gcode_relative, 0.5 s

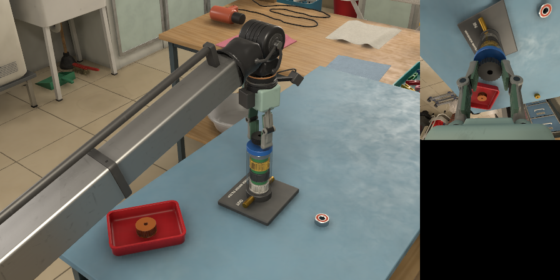R 1017 -108 179, 0 0 -100, -32 -95 0, 36. Base. Camera 219 -646 788, 64 55 -54, 63 -77 -4

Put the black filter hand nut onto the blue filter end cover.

G91 G1 X-0.2 Y-0.7 Z0.6 A0.0 B0.0 C-45.4 S27.7
